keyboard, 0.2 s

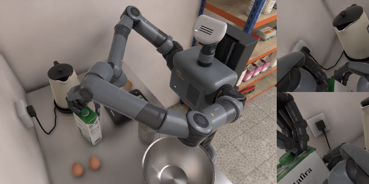R -228 704 512, -13 48 -87, -99 1 15, 67, tips 17 2 126, 27 88 126, 6 85 124, -16 83 121. L -228 618 503, 0 100 0, 99 0 -15, 0, tips 16 -45 119, 24 -52 122, 6 -52 121, -13 -53 120. Camera 830, -1 73 68, 100 1 0

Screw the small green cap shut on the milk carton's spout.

R> w1 thumb 0 1 -1 middle 0 3 0 ring -1 7 0 L> thumb 0 -2 -1 index 0 3 -1 middle 0 2 -1
